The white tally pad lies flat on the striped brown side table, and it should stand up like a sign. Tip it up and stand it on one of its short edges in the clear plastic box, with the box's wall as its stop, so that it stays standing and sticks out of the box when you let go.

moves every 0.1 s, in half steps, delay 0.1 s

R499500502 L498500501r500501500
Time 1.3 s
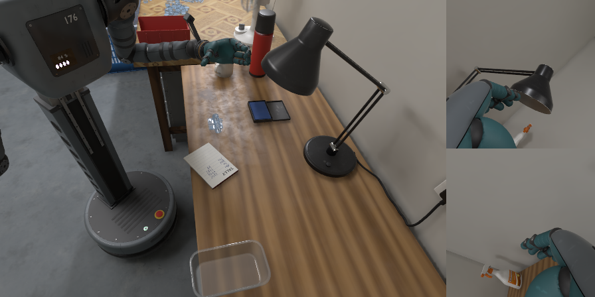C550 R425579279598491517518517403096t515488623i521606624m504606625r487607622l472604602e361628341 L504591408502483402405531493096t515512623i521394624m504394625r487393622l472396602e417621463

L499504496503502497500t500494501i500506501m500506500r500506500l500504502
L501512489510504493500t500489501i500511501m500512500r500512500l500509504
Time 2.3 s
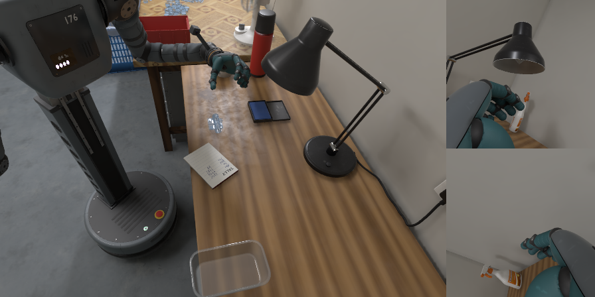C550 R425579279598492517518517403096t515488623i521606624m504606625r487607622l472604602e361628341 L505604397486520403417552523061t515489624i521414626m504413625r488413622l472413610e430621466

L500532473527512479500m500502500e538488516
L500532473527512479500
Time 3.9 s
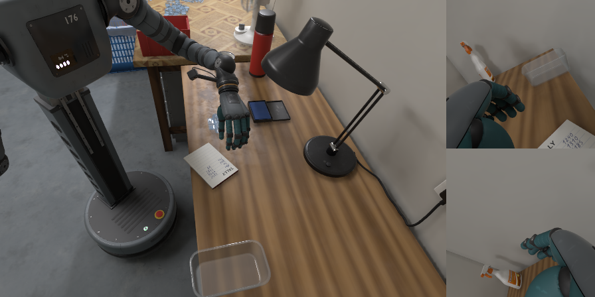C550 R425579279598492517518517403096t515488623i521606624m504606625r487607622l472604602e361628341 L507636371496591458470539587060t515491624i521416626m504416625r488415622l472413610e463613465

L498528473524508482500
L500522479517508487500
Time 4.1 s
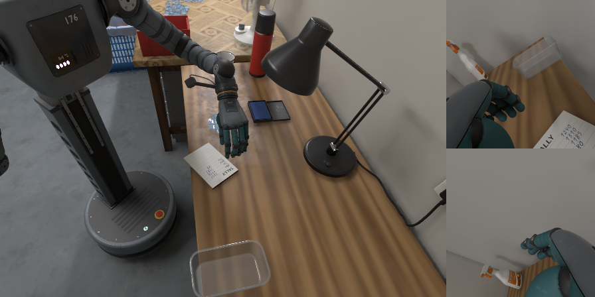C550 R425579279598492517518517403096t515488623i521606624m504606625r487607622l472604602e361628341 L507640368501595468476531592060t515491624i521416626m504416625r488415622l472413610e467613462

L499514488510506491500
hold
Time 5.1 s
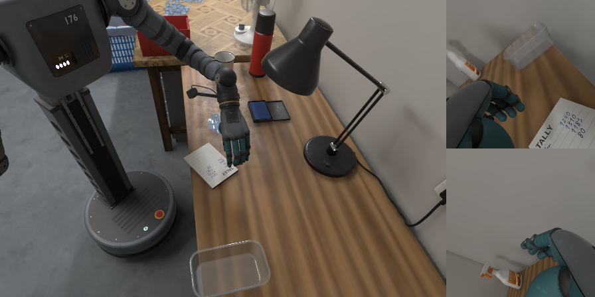C550 R425579279598492517518517403096t515488623i521606624m504606625r487607622l472604602e361628341 L510647367505597475481526595060t515491624i521416626m504416625r488415622l472413610e469614457

L514542506
L506528505
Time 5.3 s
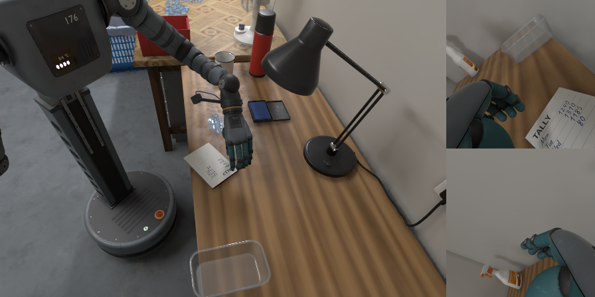C550 R425579279598492517518517403096t515488623i521606624m504606625r487607622l472604602e361628341 L512653368505597475481526595060t515491624i521416626m504416625r488415622l472413610e469614456

L501518502
L499512502
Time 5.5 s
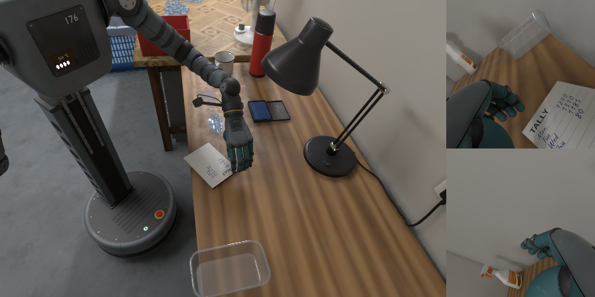C550 R425579279598492517518517403096t515488623i521606624m504606625r487607622l472604602e361628341 L513655368505597475481526595060t515491624i521416626m504416625r488415622l472413610e468615456

L496506499
L489502497
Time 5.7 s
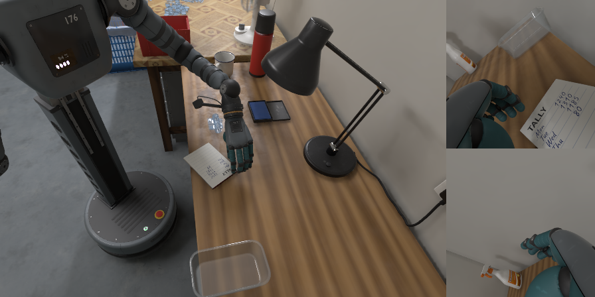C550 R425579279598492517518517403096t515488623i521606624m504606625r487607622l472604602e361628341 L513656368505597475481526595060t515490624i521416626m504416625r488415622l472413610e468615456

L474502491
L463502486
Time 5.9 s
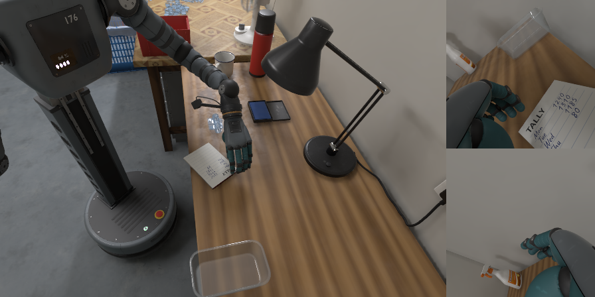C550 R425579279598492517518517403096t515488623i521606624m504606625r487607622l472604602e361628341 L511656367506597475481526595060t514491624i521416626m504416625r488415622l472413610e468616456

L463502486
L470502490
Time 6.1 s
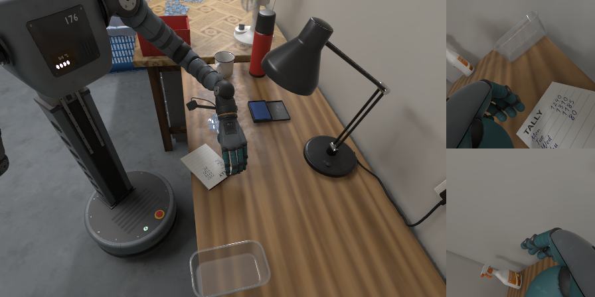C550 R425579279598492517518517403096t515488623i521606624m504606625r487607622l472604602e361628341 L508656366506597475481526595060t514490624i521416626m504416625r488415622l472413610e466616456

L482492495t502500500
L494478500m500501500l501499500
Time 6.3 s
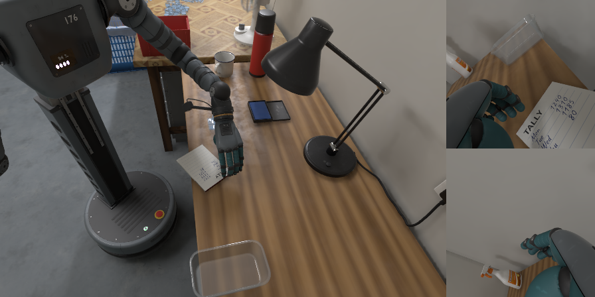C550 R425579279598491517518517403096t515488623i521606624m504606625r487607622l472604602e361628341 L505656365506597475481526595060t514491624i521416626m504416625r488415622l472413610e465617456

L484464509491494498500t501494500i500506500m500506500r500506500l501505500
L456458521479488492500t500488500i500511500m500512500r500512500l500511500
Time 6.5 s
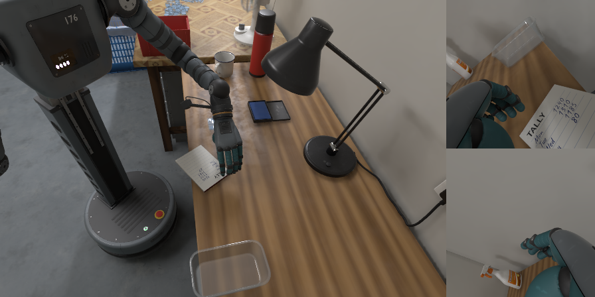C550 R425579279598492517518517403096t515488623i521606624m504606625r487607622l472604602e361628341 L505653364506596474480527594059t515490624i521416626m504416625r488415622l472412610e465617456

L434462532471486488500t500488500i500512500m500512500r500512500
L429470536469486486500t500489500i500512500m500511500r500512500l500508499
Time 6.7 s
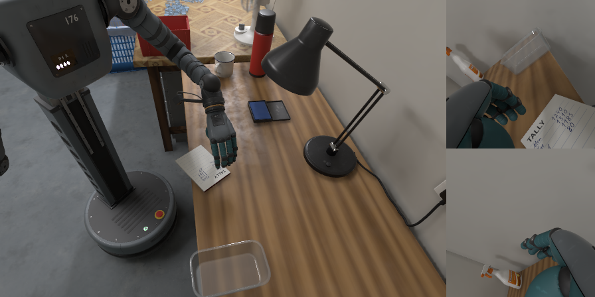C550 R425579279598491517518517403096t515488623i521606624m504606625r487607622l472604602e361628341 L499649367511593466477536590044t515483624i521423626m504424625r488423622l473421610e460617461

L429480536469484486500t500497500i500506500m500505500r500505500
L431490533469484486500t500497500i500504500m500503500r500504500l500504500
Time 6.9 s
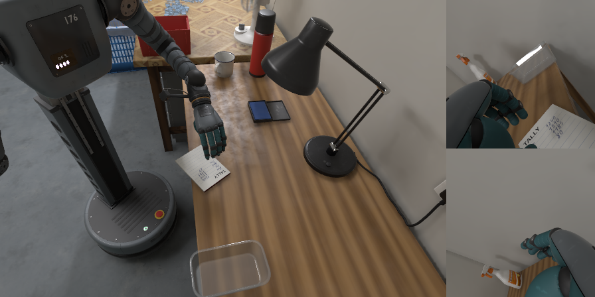C550 R424579280598491517518517403096t515488623i521606624m504606625r487607622l472604602e361628341 L491646371518588456474548584032t515477624i521430626m504431625r488430622l473425609e450616469

L432502532469484486500t500501500l500504500
L434510530469484486500t500492498i500506499m500503499
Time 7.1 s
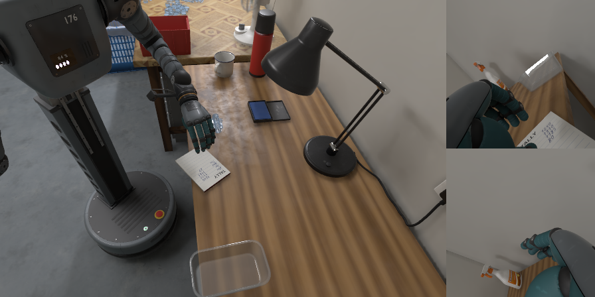C550 R424579279598491517518517403096t515488623i521606624m504606625r487607622l472604602e361628341 L484644374525581447472559576030t515476624i521432626m504432625r488431622l473427609e438615475

L439518526469484486500t500498500i500501500m500501500
L444526523469486486500t500494499i500503499m500502499
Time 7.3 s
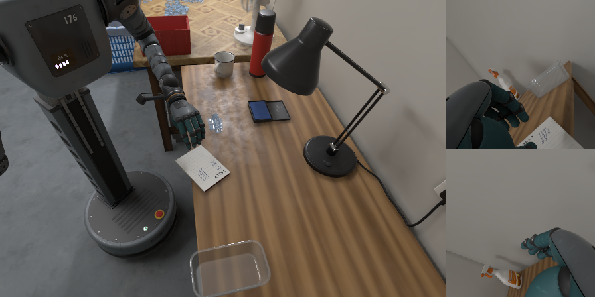C550 R425579279598491517518517403096t515488623i521606624m504606625r487607622l472604602e361628341 L477646377533572439471569566024t516473624i521435625m504433625r488432622l473430609e430611479

L451532517469486488500t499501501i500497500m500499500
L459538508469484488500i500498500e491524478
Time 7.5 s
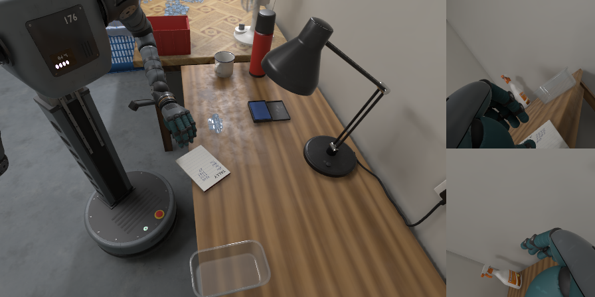C550 R425579279598491517518517403096t515488623i521606624m504606625r487607622l472604602e361628341 L471648379540563434471577556022t516472624i521435625m504434625r488432622l473430609e428609481

L469536501473486487500
L480530496478490490500t500501500
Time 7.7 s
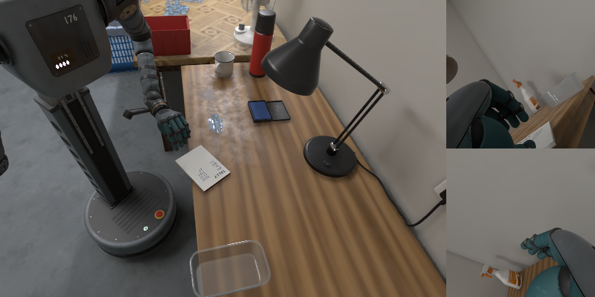C550 R425579279598491517518517403096t515488623i521606624m504606625r487607622l472604602e361628341 L467652379547553430472585545025t515473624i521433625m504433625r488432622l473430609e427611479

L490518495486494496500
L498508499
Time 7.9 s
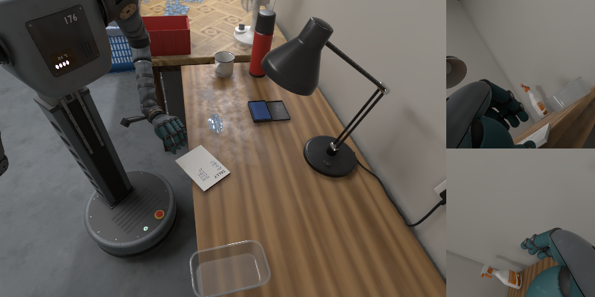C550 R425579279598492517518517403096t515488623i521606624m504606625r487607622l472604602e361628341 L466655378551546428473589538026t515473624i521433625m504433625r488432622l473430609e426615475

hold
L501500502500500500500
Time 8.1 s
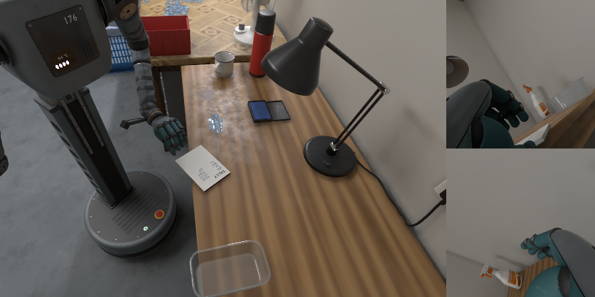C550 R425579279598492517518517403096t515488623i521606624m504606625r487607622l472604602e361628341 L466656378551546427473589537026t515474624i521433625m504433625r488432622l473430609e426616473

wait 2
L510512497497500497500
L525532493494500493500
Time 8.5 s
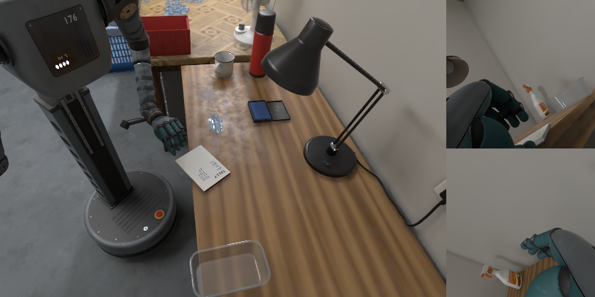C550 R425579279598492517518517403096t515488623i521606624m504606625r487607622l472604602e361628341 L466656378551546427473589537026t515474624i521433625m504433625r488432622l473430609e426616473

L535532490492500494500
L534516488r500501500
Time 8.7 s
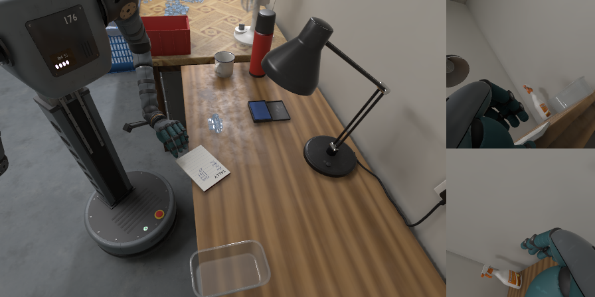C550 R424579279598491517518517403096t515488623i521606624m504606625r487607622l472604602e361628341 L468659377553543426476590535026t515474624i521433625m504433625r488432622l473430609e428619470

L526506490t500495500i500504500m500504500r500505500l500505500
L519502494
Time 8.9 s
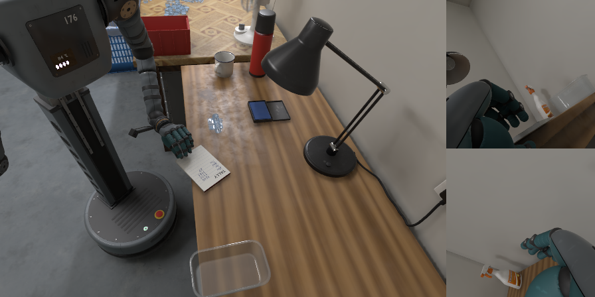C550 R425579279598492517518517403096t515488623i521606624m504606625r487607622l472604602e361628341 L472661375553540425477592533026t515474624i521433625m504433625r488432622l473430609e430621467

L512500499t500495500i500505500m500504500r500505500l500505500
Lt500496500i500505500m500504500r500505500l500505500
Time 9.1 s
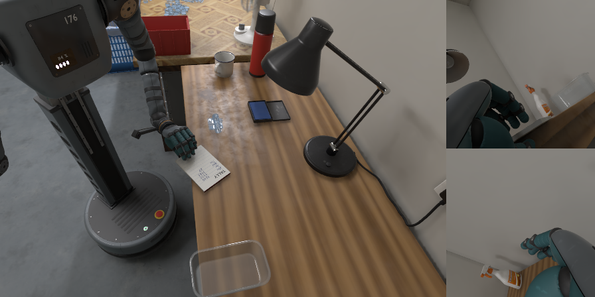C550 R425579279598492517518517403096t515488623i521606624m504606625r487607622l472604602e361628341 L475661375553540425477591533020t515470624i521436625m504435625r488436622l473434609e431621466

Lt500496500i500505500m500504500r500505500l500505500
Lt500496500i500505500m500504500r500505500l500505500
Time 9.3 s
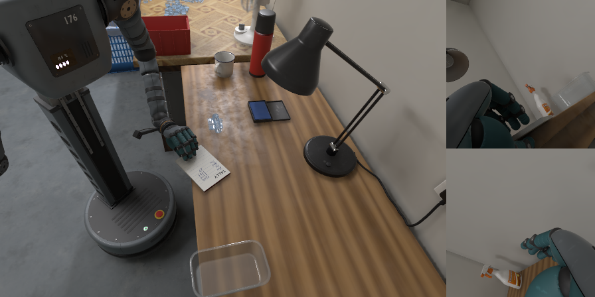C550 R425579279598492517518517403096t515488623i521606624m504606625r487607622l472604602e361628341 L475661375553541425476591533015t515468624i521438625m504437625r488438622l472436609e432621466

Lt500496500i500505500m500504500r500505500l500505500
Lt500496500i500505500m500504500r500505500l500505500
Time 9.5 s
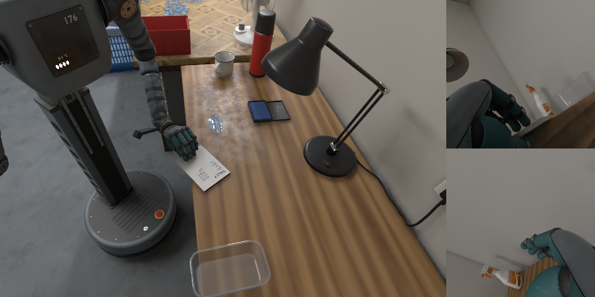C550 R425579279598492517518517403096t515488623i521606624m504606625r487607622l472604602e361628341 L475661375553541426476591533010t515465624i521441625m504440625r488442622l472439609e432621466

Lt500501500i500500499m500504500r500505500l500505500
Lm500502500r500501500l500505500
